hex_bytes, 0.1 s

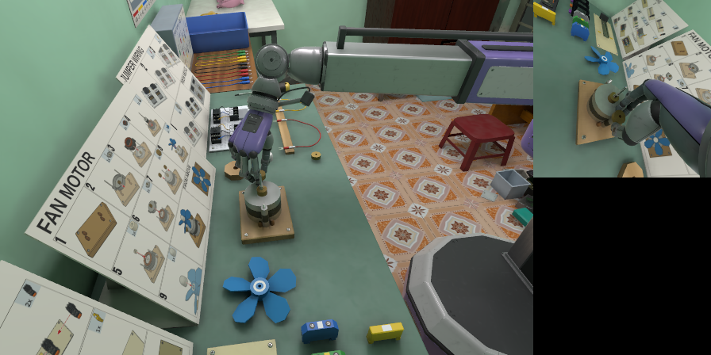R -47 451 540, 0 100 0, -50 0 -87, 21, tips 15 29 122, 24 66 123, 6 65 123, -9 31 79, -18 32 70. Base. Camera 538, -4 65 76, 100 7 0

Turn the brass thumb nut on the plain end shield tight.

8008008007FD7FCA9DCCB8007CE80280180D801800800800800800800800800800800800800
